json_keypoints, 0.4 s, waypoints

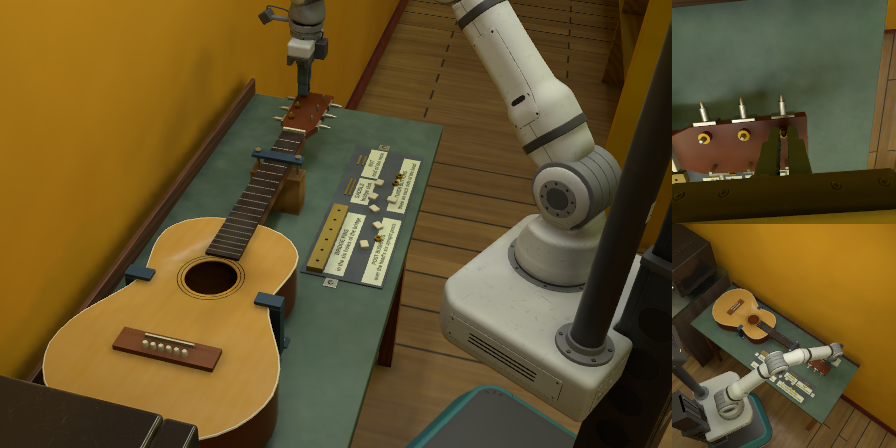R 703 -31 129, 0 0 -100, 47 -88 0, 8. Base. Camera -342 1083 940, 51 -61 -61, -74 -67 5
{"arm": {"points": [703.0, -31.0, 248.5, 696.6, -18.6, 128.5, 709.6, -43.0, 128.5]}, "base": [0.0, 0.0, 0.000]}

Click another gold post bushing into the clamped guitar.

{"arm": {"points": [702.2, -31.0, 226.5, 695.5, -18.1, 106.5, 709.0, -43.5, 106.5]}}
